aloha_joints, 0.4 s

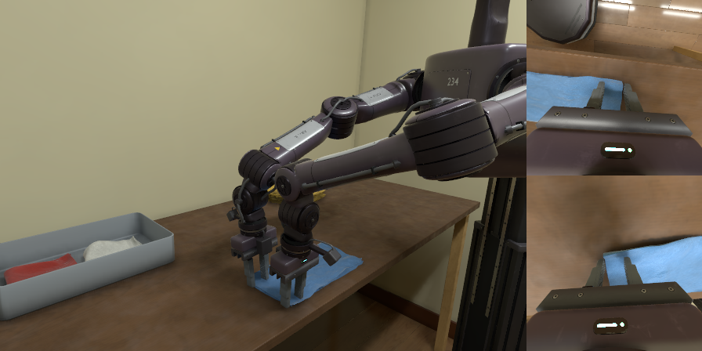R joints 77 -17 -124 24 -68 27 9, 563 23 818, -10 4 -99, -77 -63 5, 35. L joints 78 29 -106 84 -63 -6 94, 491 107 818, 1 -10 -99, 77 63 -5, 35. Torso joints 773. Base. Camera 618 780 1271, -8 -97 -25, -100 8 2
[1.365, 0.502, -1.844, 1.472, -1.092, -0.100, 1.640, 0.32, 1.352, -0.296, -2.159, 0.416, -1.178, 0.465, 0.160, 0.32, 0.773, 0.000, 0.000, 0.000]

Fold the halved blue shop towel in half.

[1.361, 0.499, -1.846, 1.466, -1.087, -0.101, 1.636, 0.32, 1.343, -0.306, -2.172, 0.398, -1.173, 0.474, 0.159, 0.32, 0.773, 0.000, 0.000, 0.000]
